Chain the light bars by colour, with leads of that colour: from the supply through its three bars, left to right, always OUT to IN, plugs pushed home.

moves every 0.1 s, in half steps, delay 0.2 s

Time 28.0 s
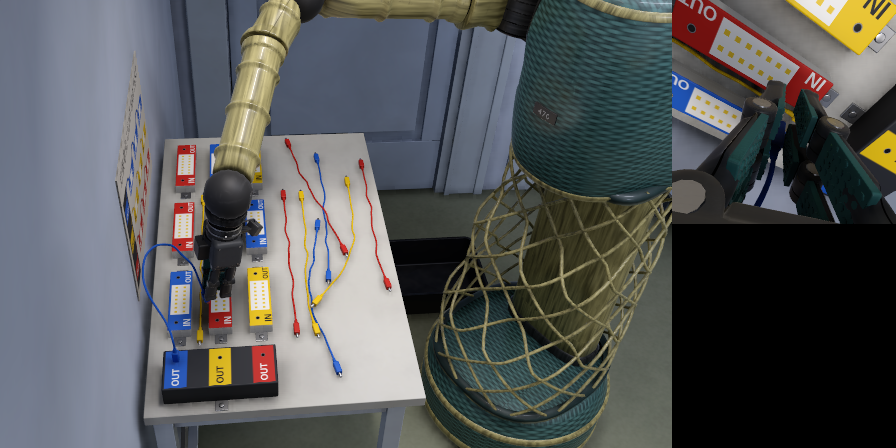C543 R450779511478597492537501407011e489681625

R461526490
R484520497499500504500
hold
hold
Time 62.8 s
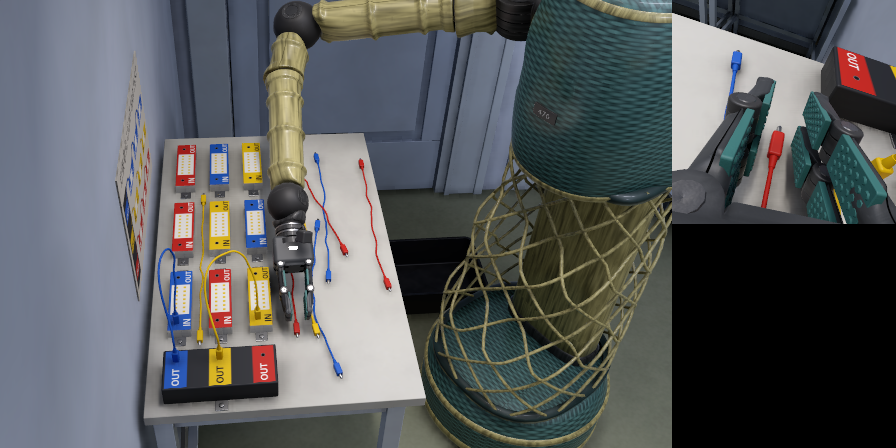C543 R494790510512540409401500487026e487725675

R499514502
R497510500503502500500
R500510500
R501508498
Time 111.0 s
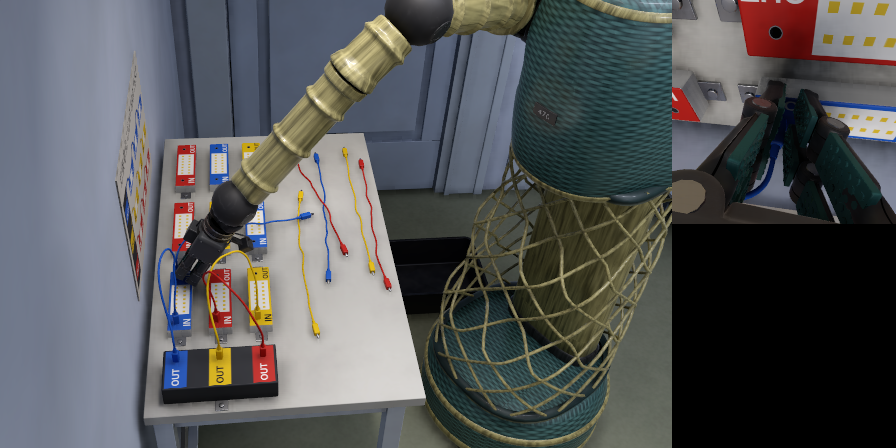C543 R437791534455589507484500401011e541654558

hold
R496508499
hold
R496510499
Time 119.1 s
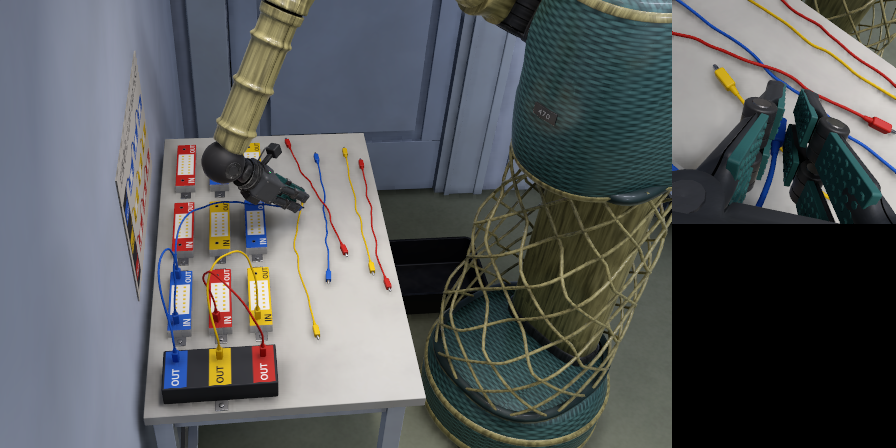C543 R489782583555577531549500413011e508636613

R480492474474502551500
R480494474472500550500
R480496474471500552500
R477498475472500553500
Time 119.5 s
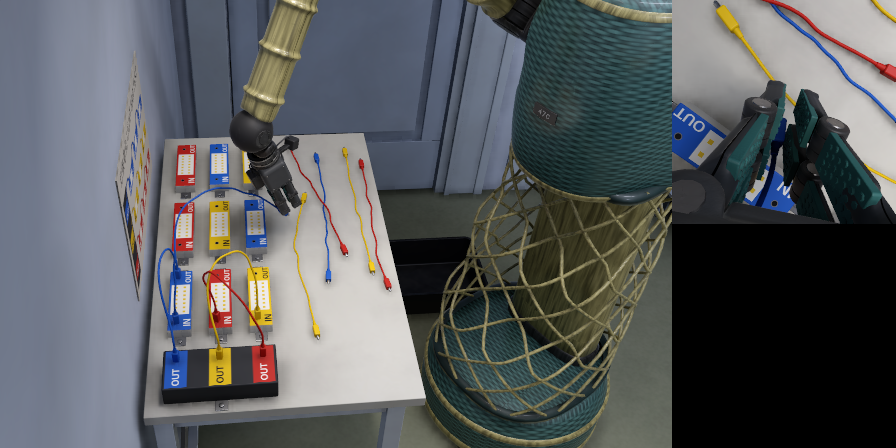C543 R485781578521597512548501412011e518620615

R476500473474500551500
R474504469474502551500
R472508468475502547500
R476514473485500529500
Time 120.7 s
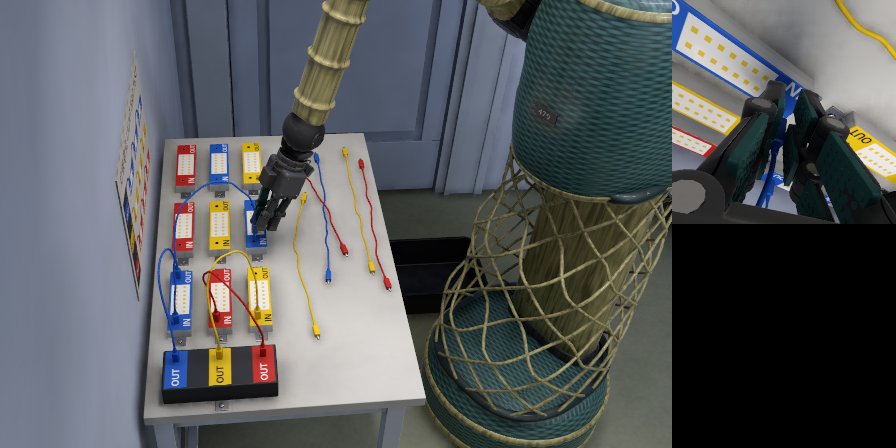C543 R474784567466592482547500412011e533618594

R500500500
R498506499
R498510499
R500510500498500499500
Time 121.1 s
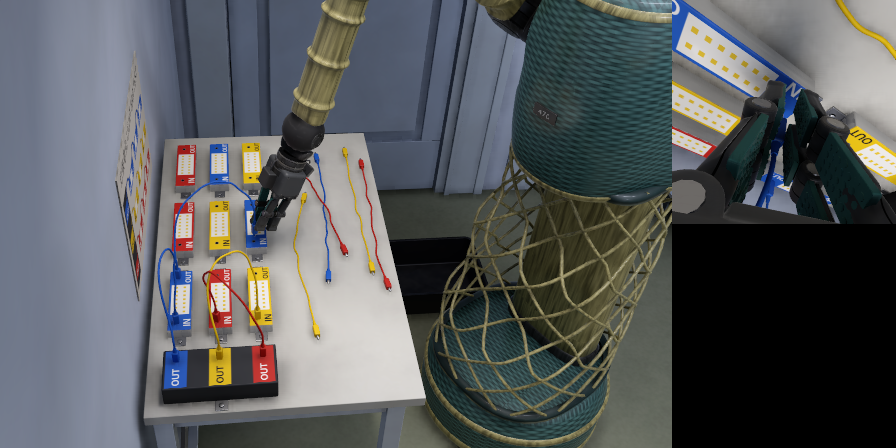C543 R474784567466592482547500412011e532619593

R500510500
R500510500
R500510500
R502510501
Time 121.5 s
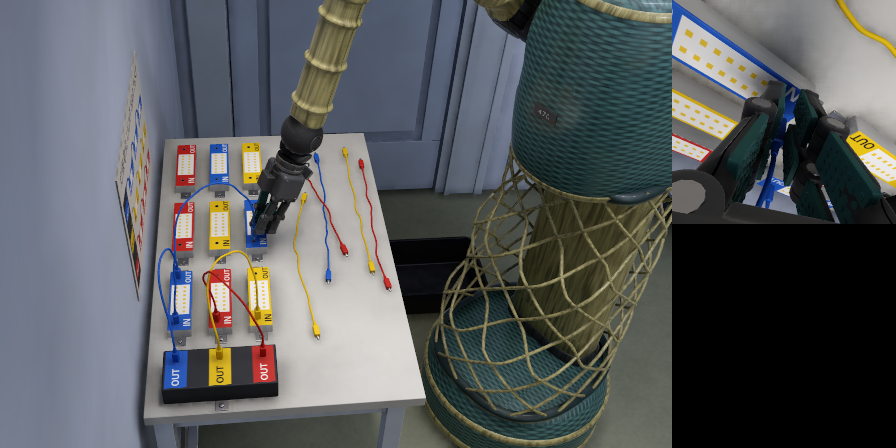C543 R474787567467592481547499412011e530621594

R502510501
R502512501
R502514501
R502516501
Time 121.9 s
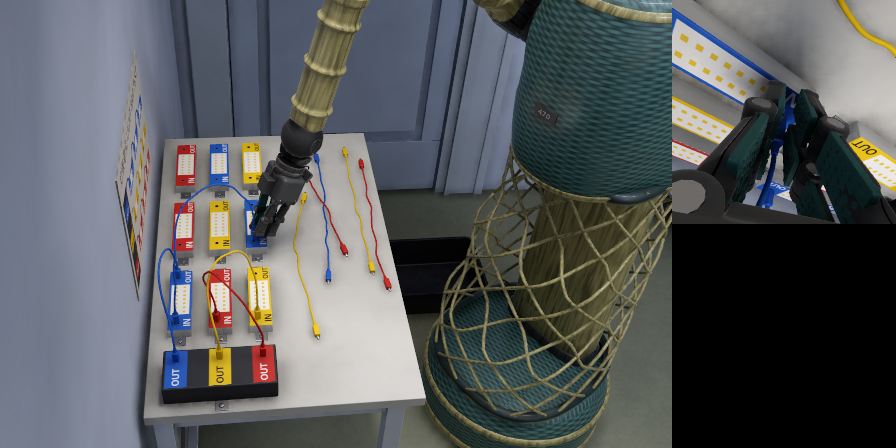C543 R474789567466592481547500412011e530622593

R502518501
R500522500
R500524500
R503522500
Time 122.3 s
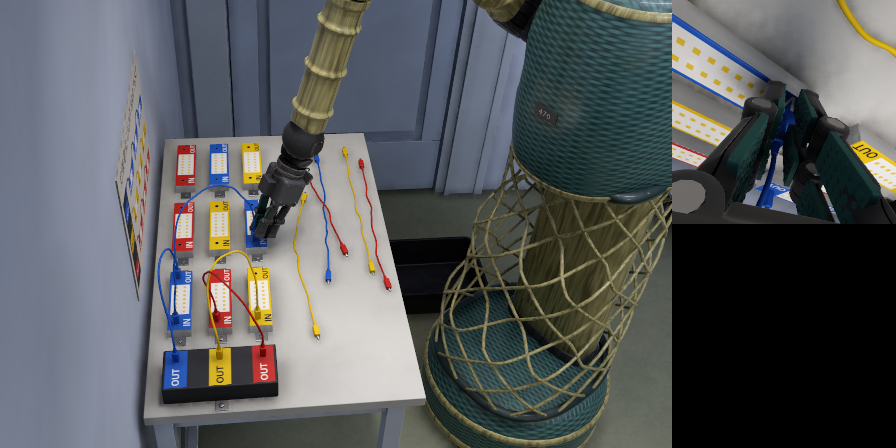C543 R474790567465592481547499412011e529624592

R503526500
R502530501
R502534501
R502538501
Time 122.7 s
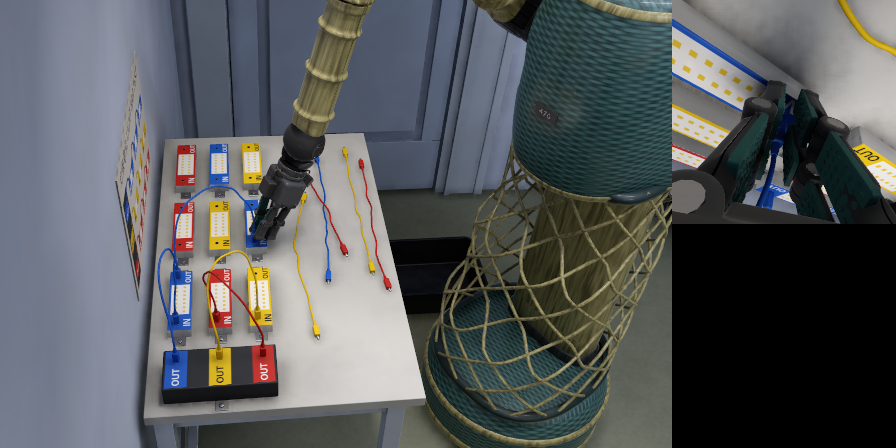C543 R474791567464591480547500412011e529625590

R497502500500500500500
hold
hold
hold
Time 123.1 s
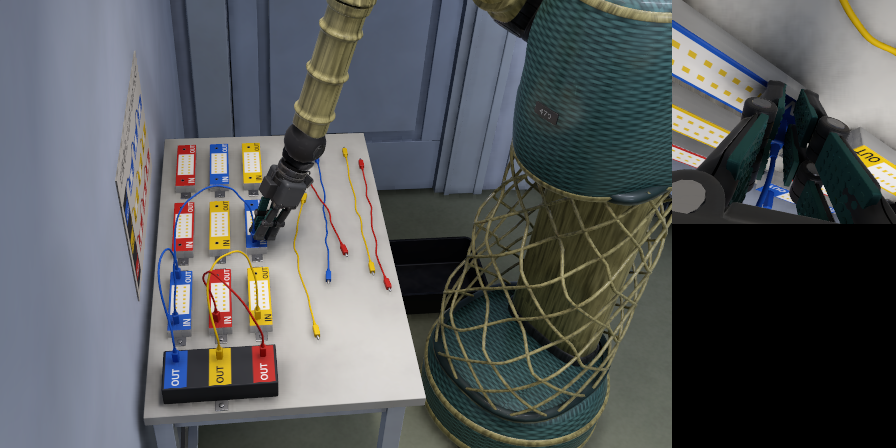C543 R474791567463591480547500412011e530624590

hold
hold
R498506499
R498508499
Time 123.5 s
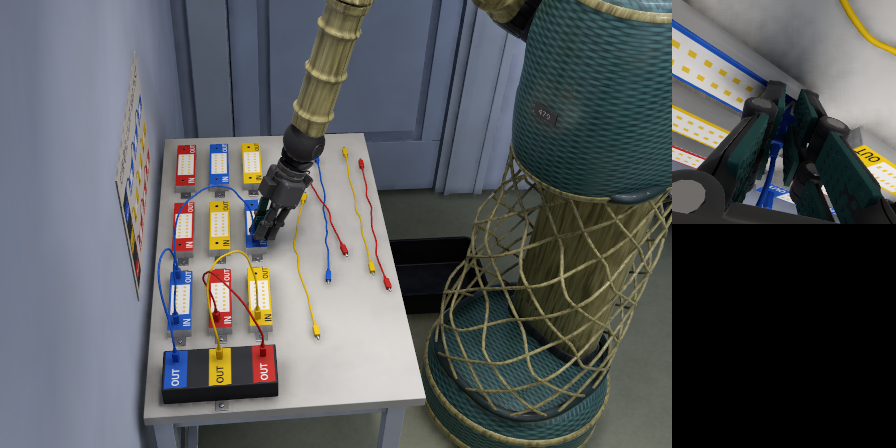C543 R473791567464591480547500412011e529624591

hold
hold
R498502499
hold
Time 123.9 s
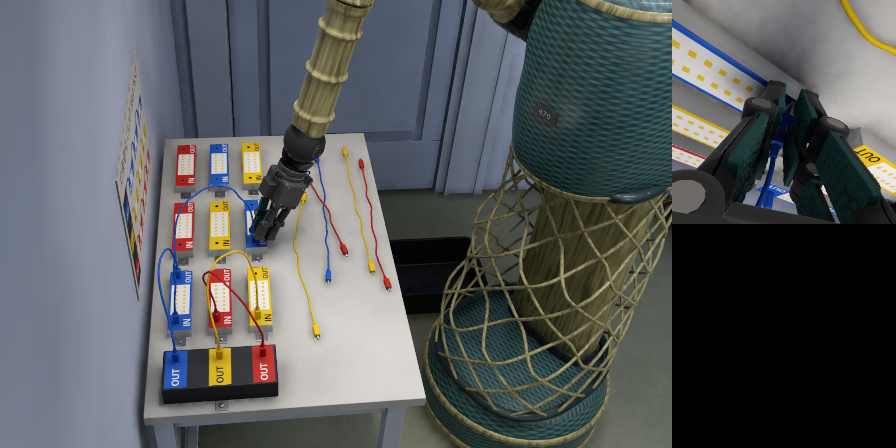C543 R474791567463591480547500412011e530624590

hold
hold
R500500500
hold
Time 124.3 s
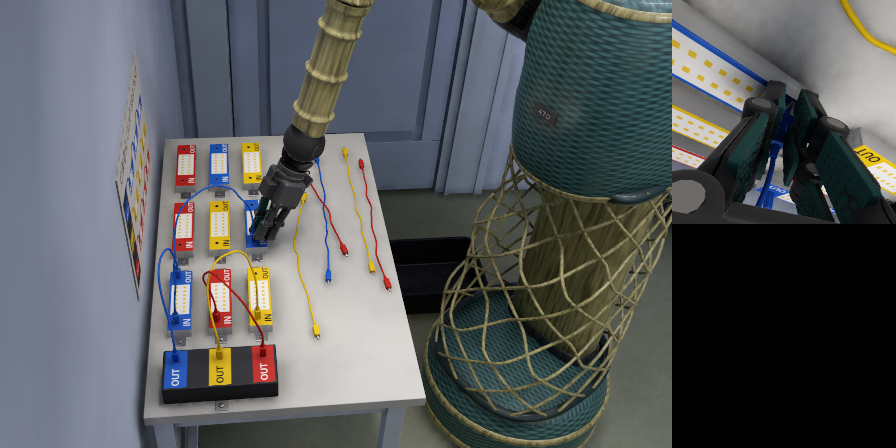C543 R474791567464591480547500412011e530624590

hold
hold
R500500500500500500515
hold
hold
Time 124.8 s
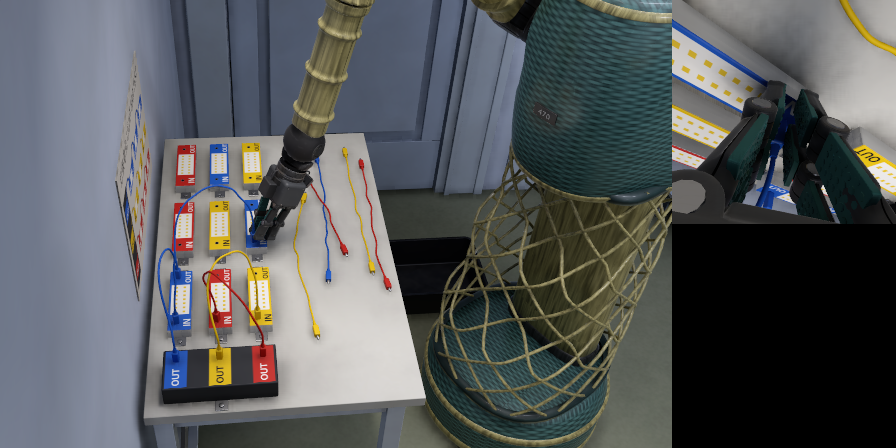C543 R474791567464591480547500412011e530624590

hold
R502498501
R509486502
R520472504501502498500
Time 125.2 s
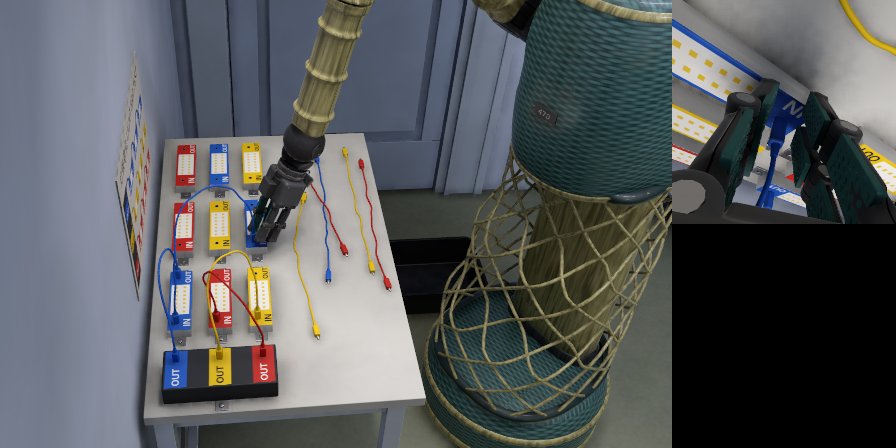C543 R474791567464591480547500412025e530624590

R540462503505514488500
R555462501510528477500
R551472494512538468500
R542484489512542462500
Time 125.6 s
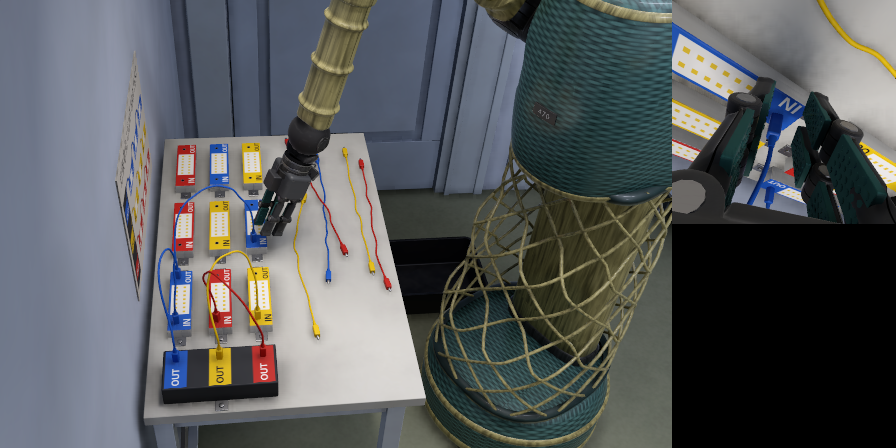C543 R480785568468594485541499409026e536616591

R536492489509544460500
R530494489504544459500
R530496489502542459500
R531498492499542459500
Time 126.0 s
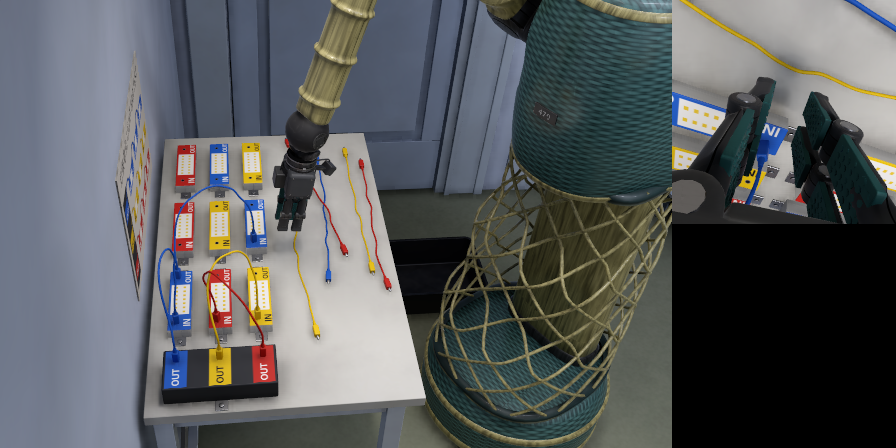C543 R489781566492600499510500400026e535615595

R531500492494544458500
R528500492492544458500
R525500495487544460500
R527500497485544460500
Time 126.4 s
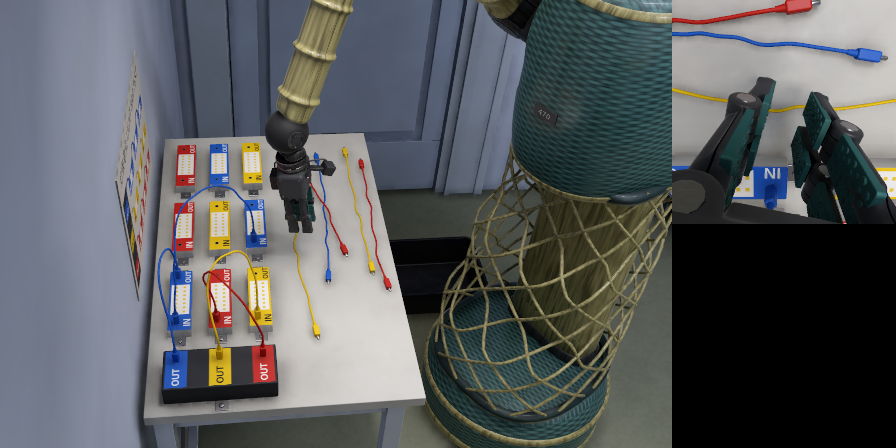C543 R496781564521598495478500402026e523619607

R528500498482544463500
R526502501479544466500
R527502502476544466500
R527504505472544468500
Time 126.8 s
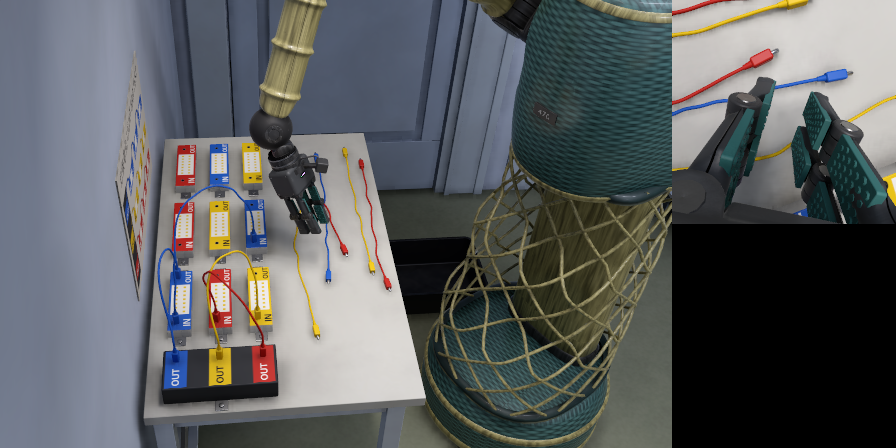C543 R501780564542587474448500415026e509626628

R529504507470544471500e447566640
R530506508468544472500e460566622
R532506506467542477500e466574621
R532510506466542478500e467590628
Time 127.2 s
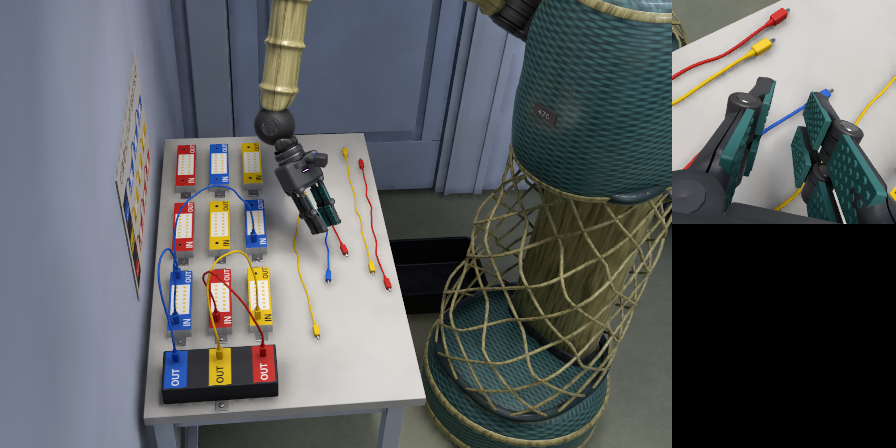C543 R507781565547568444423500436026e498639656

R536516510465542482500e472612635
R538526512469536486500e479620625
R527532508483522493500e485594578
R519534503
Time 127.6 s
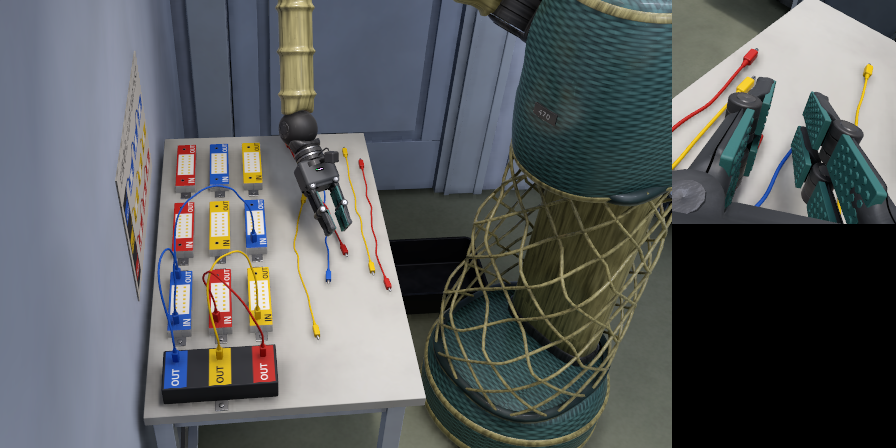C543 R515784566534545417408500462026e492661682

R510520498
hold
hold
hold
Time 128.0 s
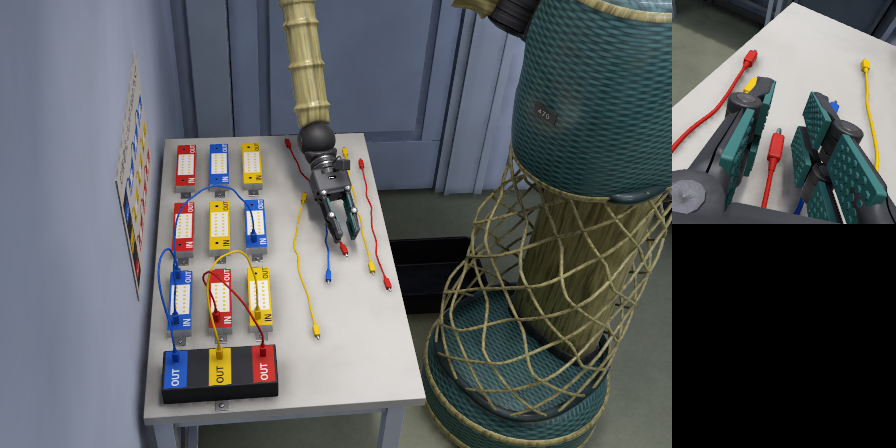C543 R518789567530540413405500468026e490668686

R500502500
R498506499500502500500
R498510499502502501500
R497510500503502500500
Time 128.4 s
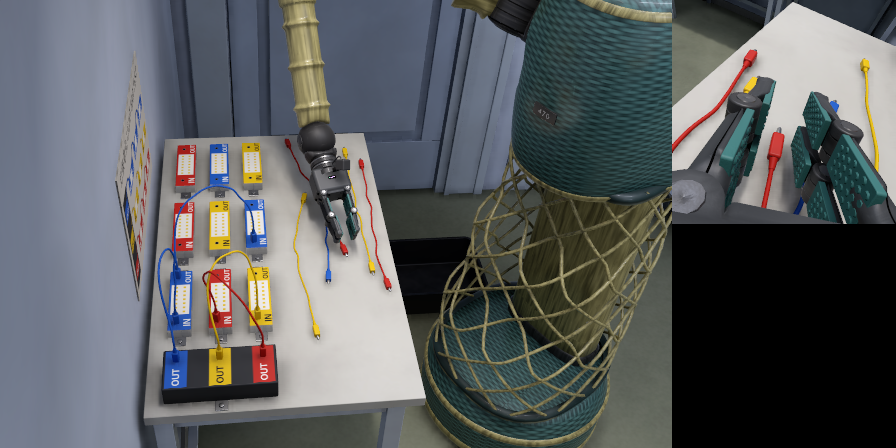C543 R518790567529540413405500468026e490669686

R497510500503502500500
R498512499502502501500
R501512498
R502512501
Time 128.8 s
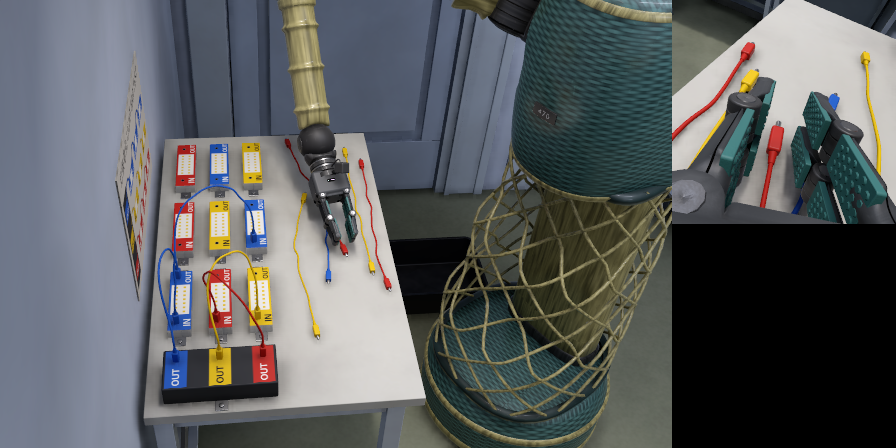C543 R517792567528541413405500469026e490671686

R500510500
R501508498
R501506498
hold
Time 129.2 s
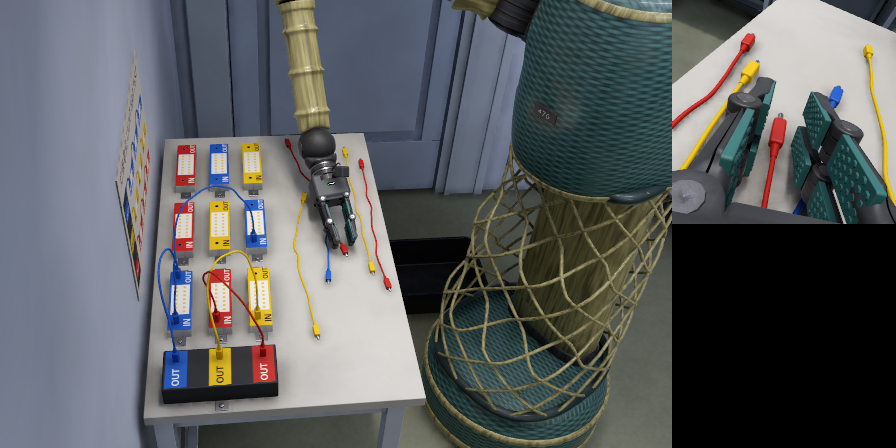C543 R517795567528541413405500470026e489673685

hold
hold
R501498498502500501474
hold
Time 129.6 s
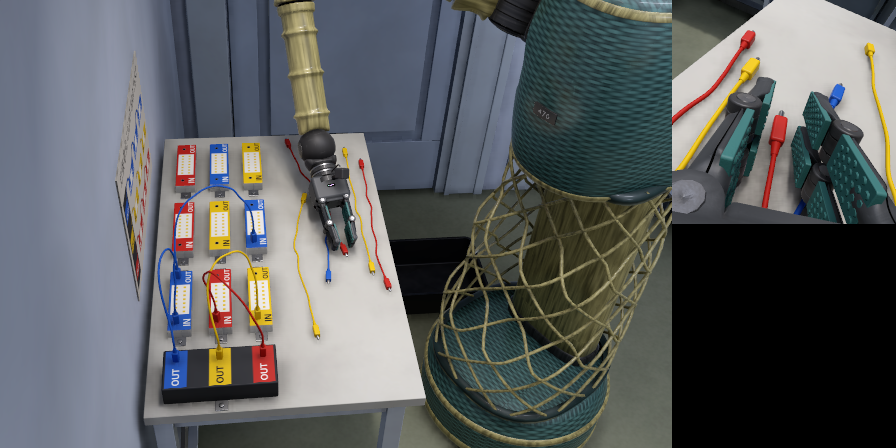C543 R517795567528542413405500470026e489673685

hold
hold
hold
hold
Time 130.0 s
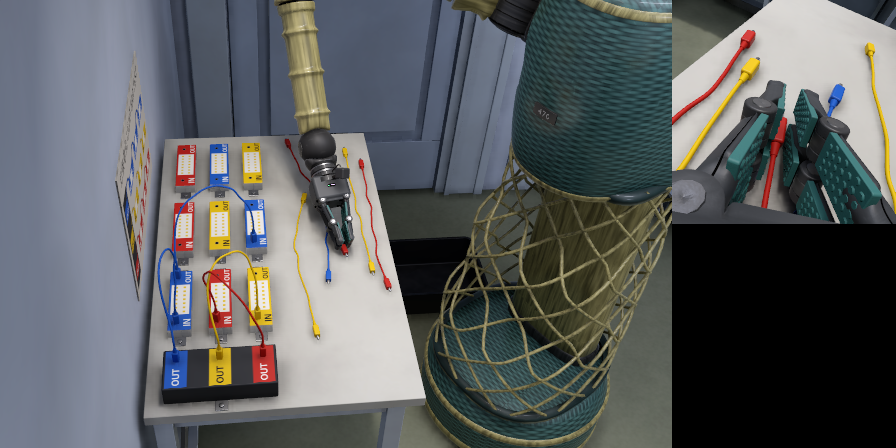C543 R517795567527542414405500470011e489673685

R503478497
R505458488
R513450455503498500500
R521454418504496501500
R524468399512490505500e493456398
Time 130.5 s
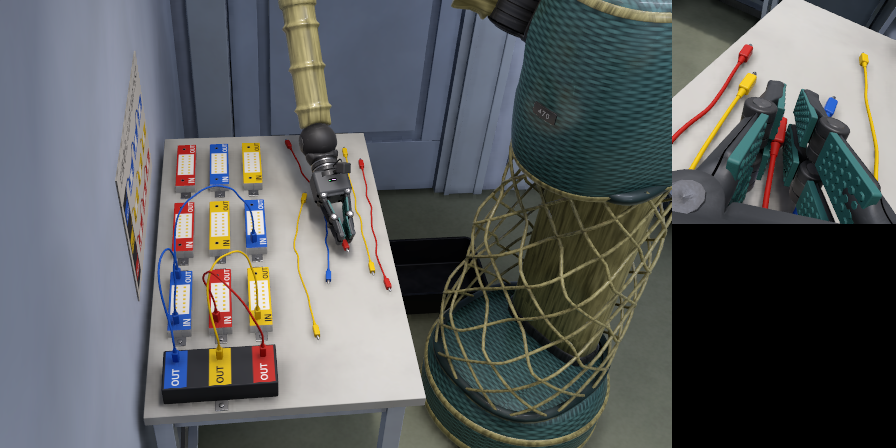C543 R518788563528543414405500469011e490668684

R527482399519486506500e499438361
R526488403522482508500e508438361
R527490409525480511500e519442365
R523492416524482513500e531438362
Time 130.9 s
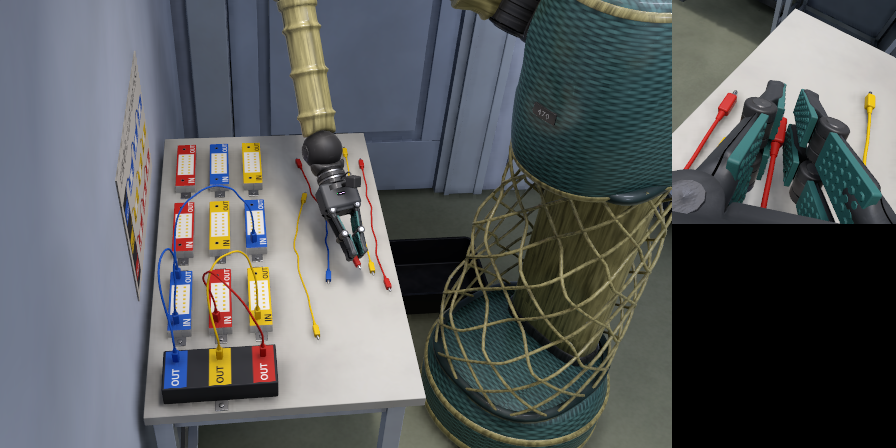C543 R524783541534554423409500459011e490657658

R523494419521482513500e543434357
R524492418519482511500e557434353
R524494420521482513500e570438354
R524492420519482514500e581444356
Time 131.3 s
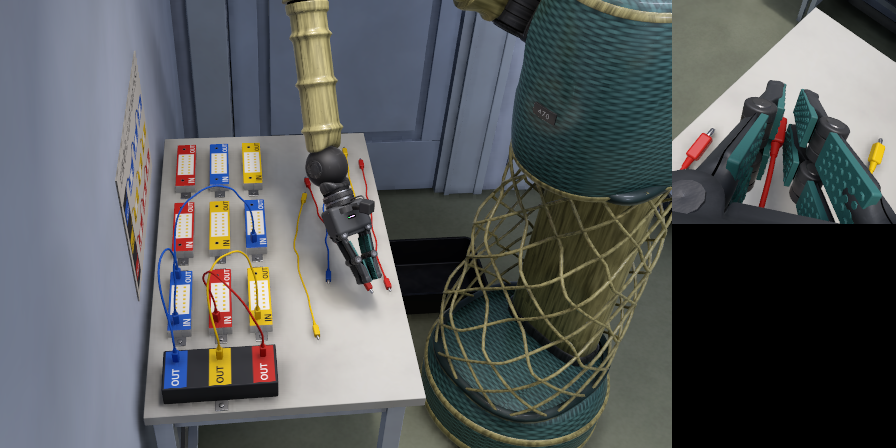C543 R530782521539570440416500445011e500643626

R524494418521482516500e591452356
R527494415521480516500e597462365
R527494409521480518500e606472367
R524494406520480520500e607484378
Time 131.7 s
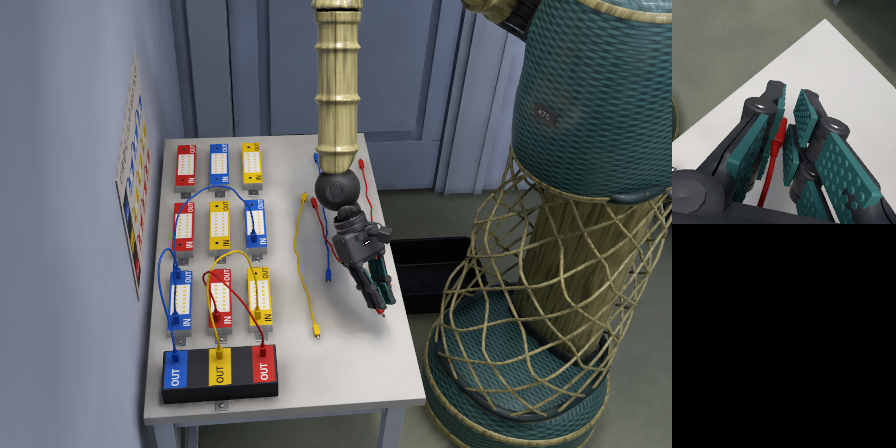C543 R536781503538582458426501433011e519633595

R495494429520478523500e599490396
R453494469520476526500e587492422
R423492509520474526500
R413496541520474528500
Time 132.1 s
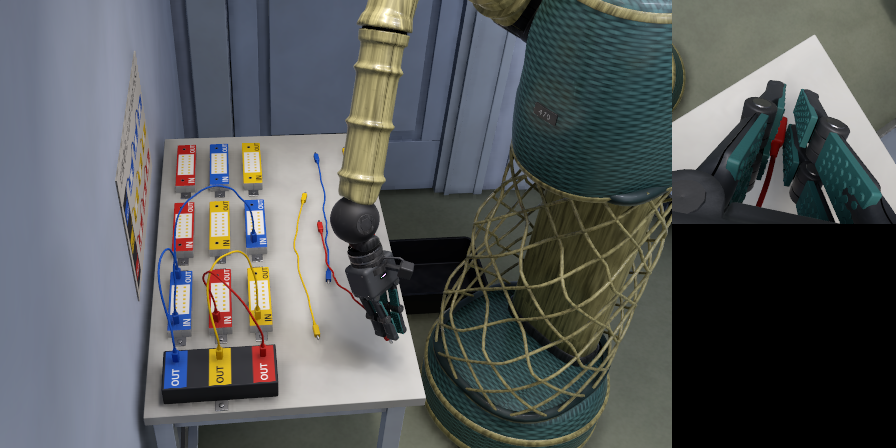C543 R533780491530592475436500423011e541630573

R412500555519474530500e534492479
R415500558519474530500e515494492
R412502561518474531500e507494498
R412502561515474532500e511494496
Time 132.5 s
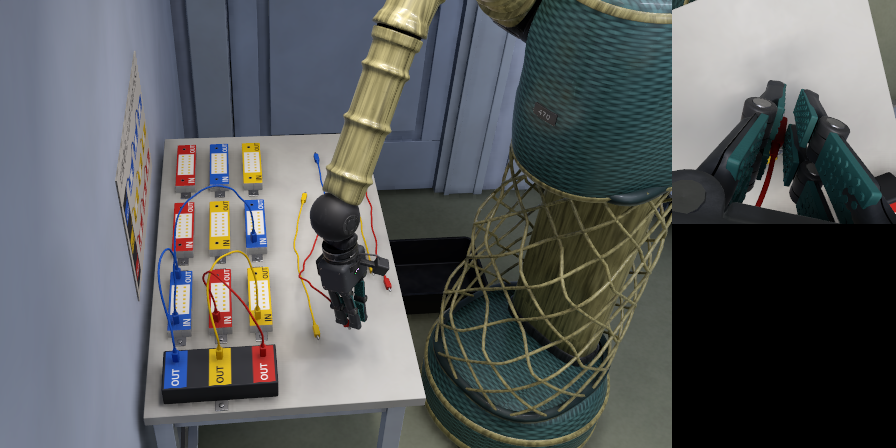C543 R514779501512599493453500412011e548629568

R413502562514472533500e510496498
R413502562512472535500e516496490
R412504564511474533500
R412504564508474533500
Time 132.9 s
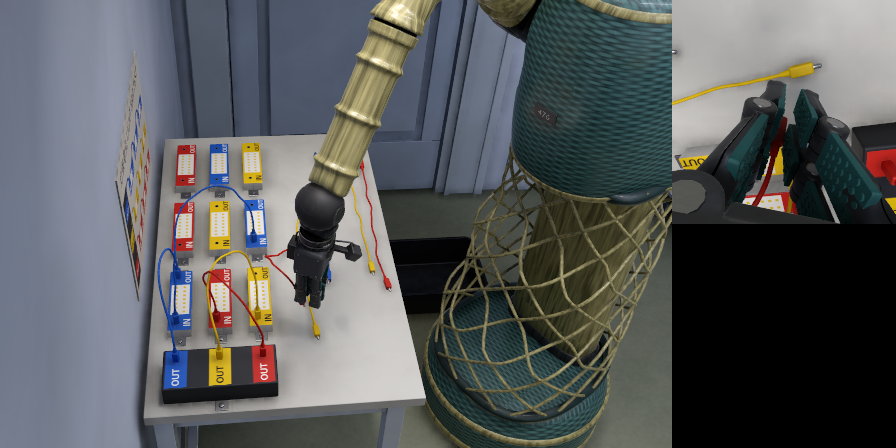C543 R495779514488599503472500404011e550628568

R409506567507474535500e523508480
R408504568505476534500e510510485
R408506566503482524500e487514499
R408510563501488517500e464518511
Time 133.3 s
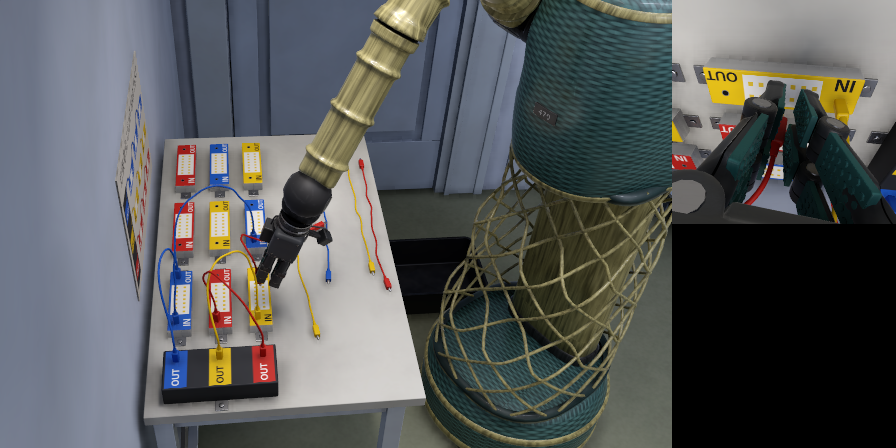C543 R474780527464593503491500400011e553629565

R425520552501492508500e461522511
R457526531e472526502
R482524514e486522495
R496510505e497510495
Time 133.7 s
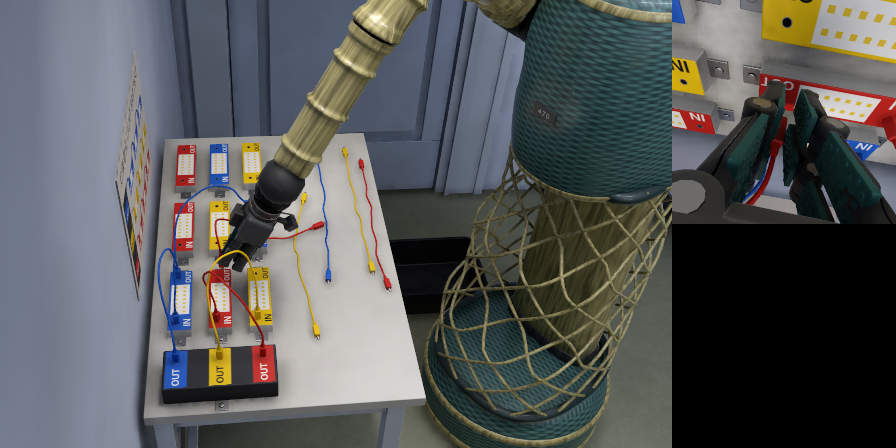C543 R458784537457590501498500400011e545633567

Re498504499
hold
hold
hold
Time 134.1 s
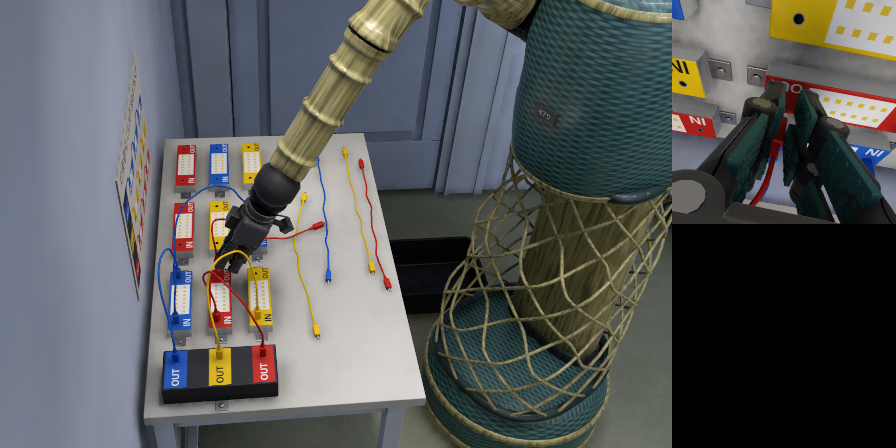C543 R458785538457590501498500400011e545635566

hold
hold
R500504500500500503500
R498510499
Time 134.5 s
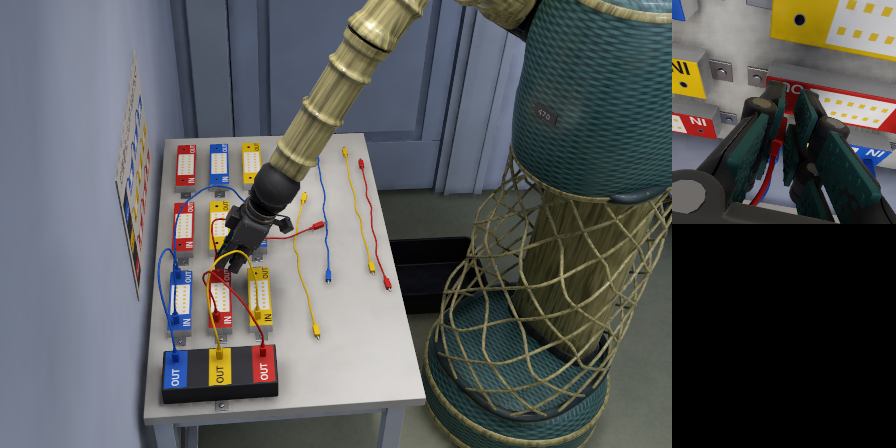C543 R458785538457590501498500400011e545635566

R500512497500500503500
R500510497
R500510500
R500508500
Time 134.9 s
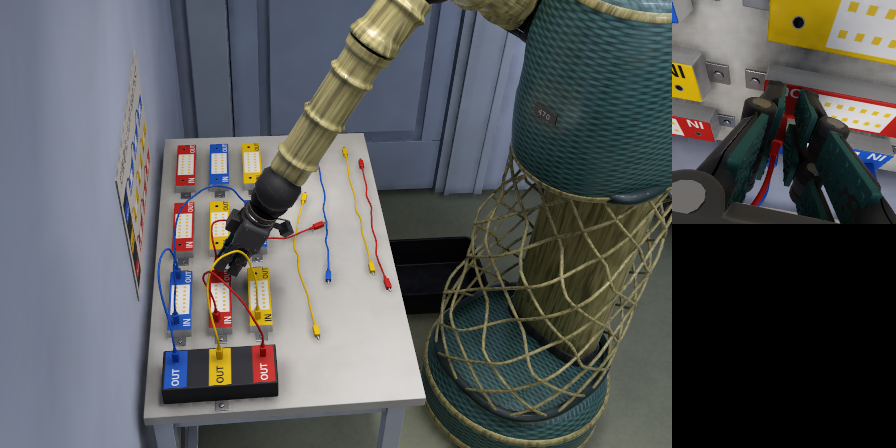C543 R457787537455589501498500400011e547637563

R500510500
R500510500
R503512500
R503516500
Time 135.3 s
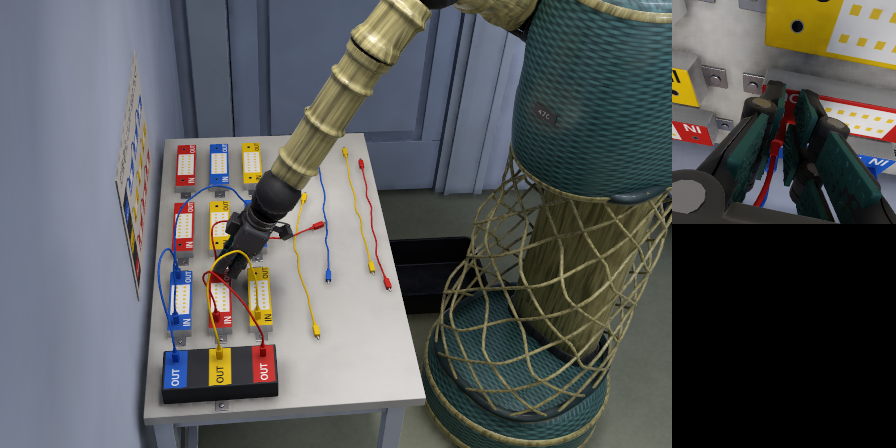C543 R457789537455589501497500400011e547639562

R503518500
R501520498500500497500
R501522498
R500524500500500494500
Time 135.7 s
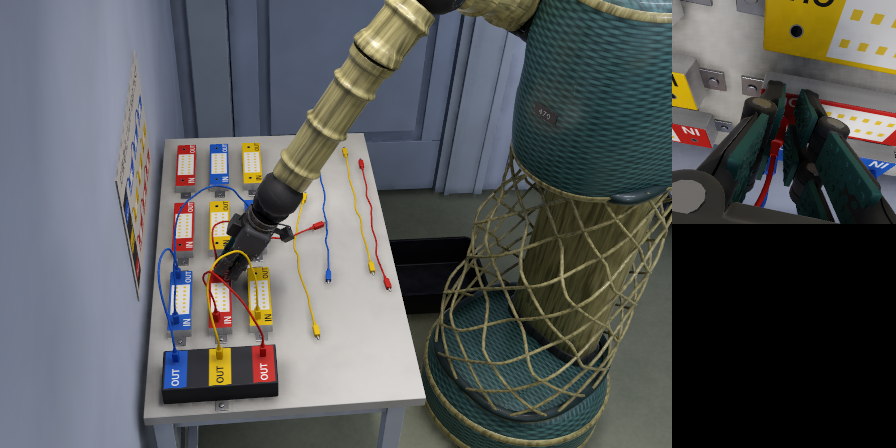C543 R457790537454589501497500400011e548641560

R503524500
R503528500501500493500
R503532500
R503538500
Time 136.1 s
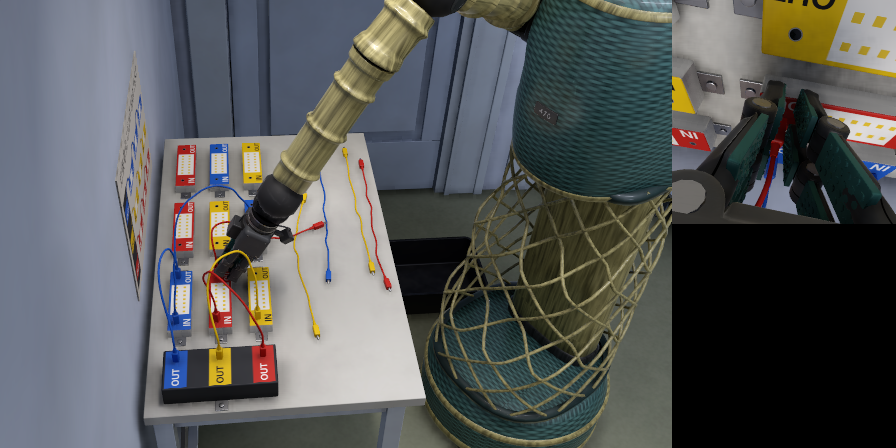C543 R457791537454589501497500400011e547642560

R503540500
R497504497500500500500
hold
hold
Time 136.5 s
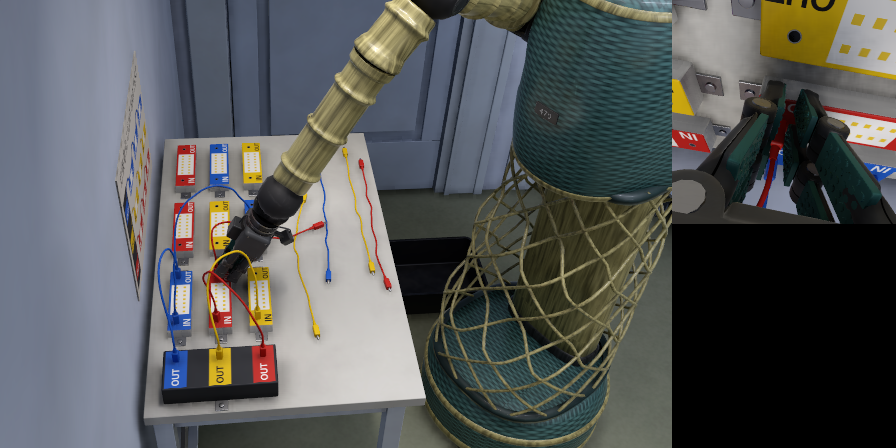C543 R457792537453588501497499400011e549642559

hold
hold
hold
R498506499
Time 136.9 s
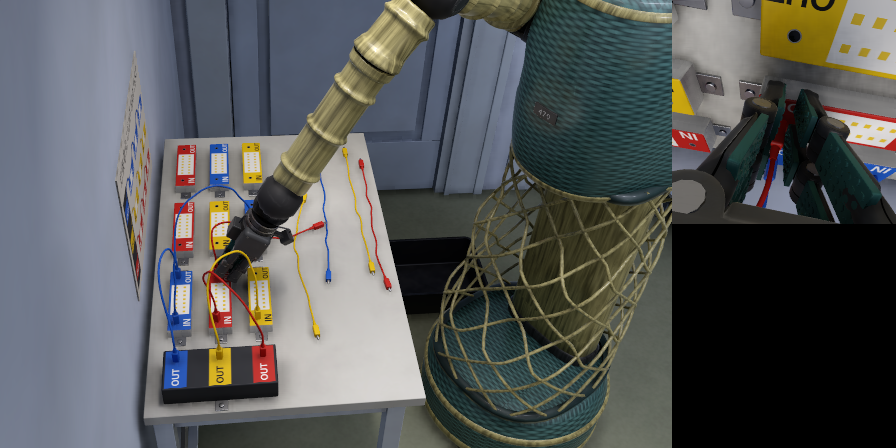C543 R457791537454589501497500400011e548642560

R498508499
hold
hold
R498502499
hold
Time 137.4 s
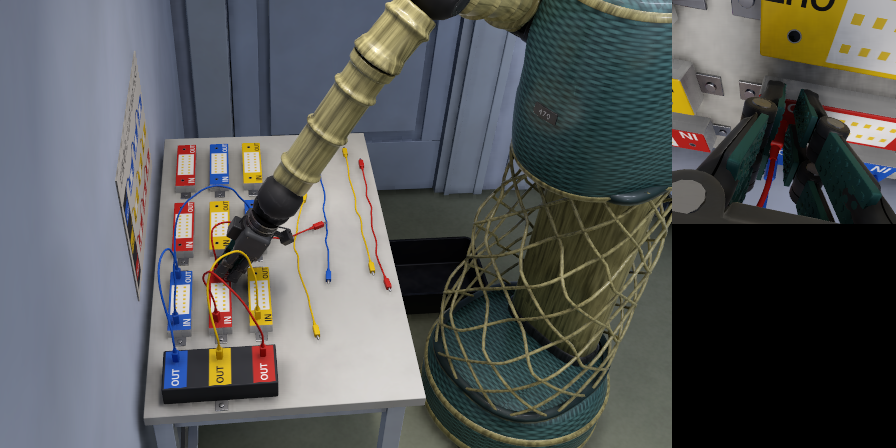C543 R457792537453588501497500400011e548642559

hold
hold
R500500500
hold
hold
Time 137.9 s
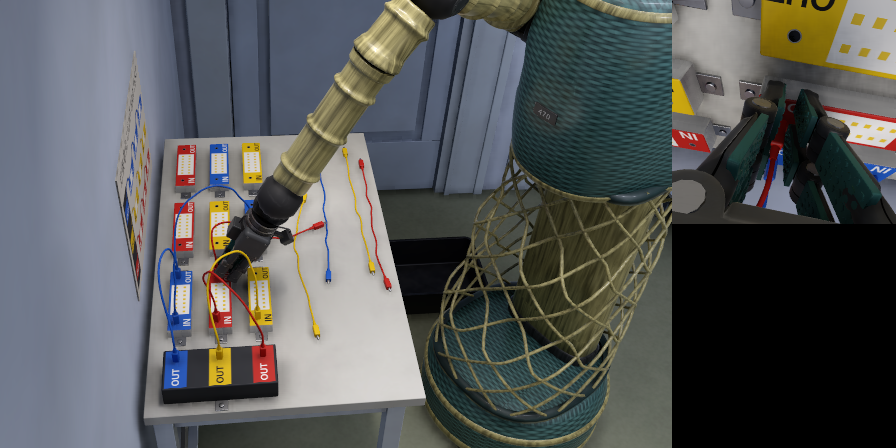C543 R457791537454589501497500400011e548642560

hold
R500500500500500500515
hold
hold
hold
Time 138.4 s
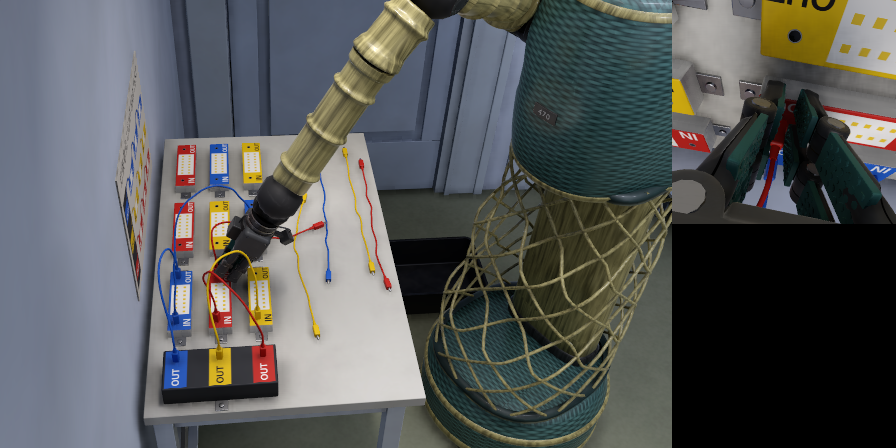C543 R457791538454589501497500400025e548641560

R501498498
R510486498
R527470500500498497500
R557454505501494487500
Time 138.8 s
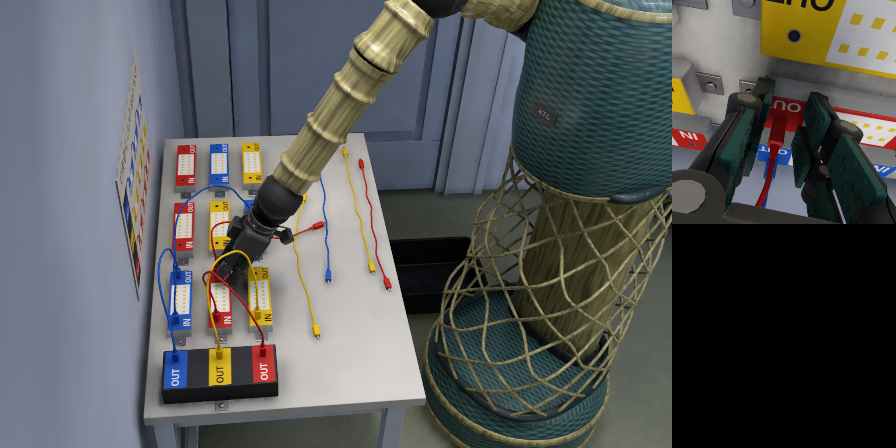C543 R458790537454589501497500400026e549640560

R580448509501490477500
R579458510501486469500e445422609
R567474511500482460500e420446619
R563480510504480453500e414468616
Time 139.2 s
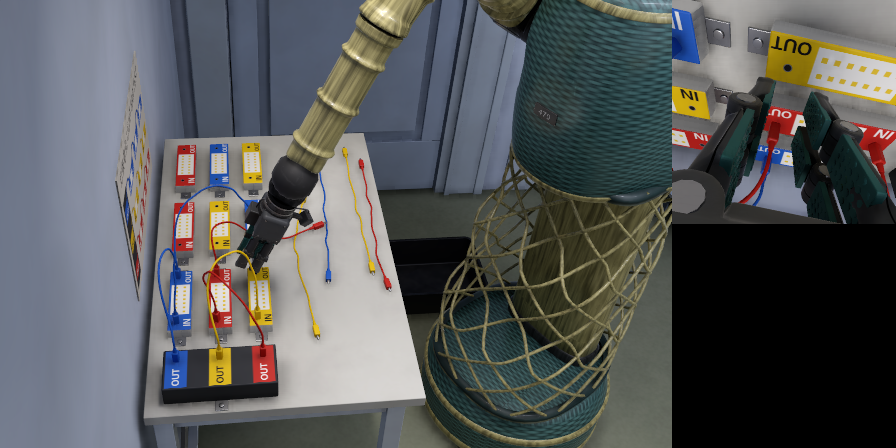C543 R473781539467594499504500400026e545625574

R571480509505478449500e413488615
R576480511506476447500
R575478512509476447500
R568484520512476447500
